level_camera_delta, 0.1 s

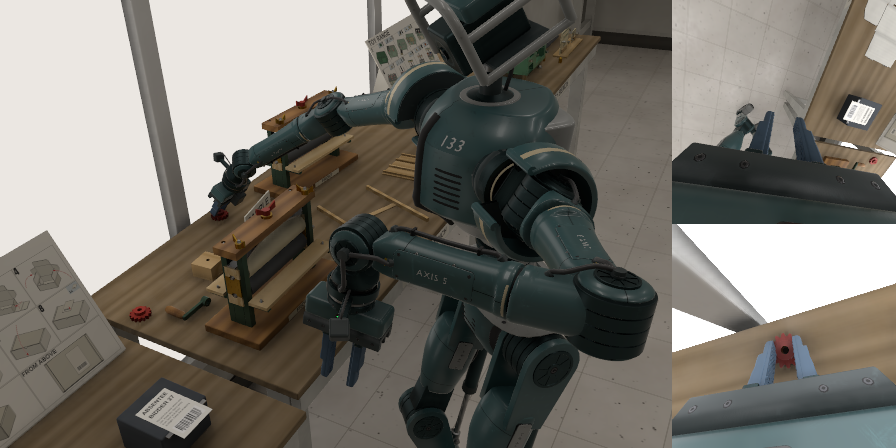R -383 958 1719, -48 81 34, 57 0 82, 24. L -31 679 736, -17 98 -4, -89 -14 43, 28. Base. Camera 986, -3 51 86, 100 5 0

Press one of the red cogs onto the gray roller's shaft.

R500484501500500500477 L500500500 B500500500
